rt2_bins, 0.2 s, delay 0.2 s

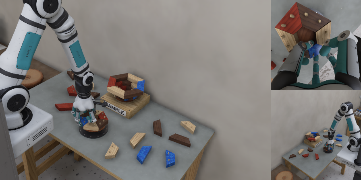R 393 -71 71, 0 0 -100, -84 55 0, 41, tips 0 -24 152, 26 -8 108, 18 25 150, -18 25 151, -25 -9 108. Base. Camera -464 -790 1048, 72 39 -58, 52 -85 8

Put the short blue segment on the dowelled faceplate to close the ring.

0 128 129 128 128 128 128 181 128 123 129 128 128 128 130 132 129 126 132 129 128 128 128 128 128 128
